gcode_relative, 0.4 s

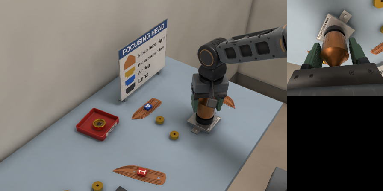R 425 -104 73, 1 0 -100, 80 60 1, 61. Camera 171 650 753, 41 -65 -64, -84 -54 0

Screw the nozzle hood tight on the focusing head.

G91 G1 X0.0 Y-0.1 Z0.0 A-0.6 B0.3 C50.9 S61.0
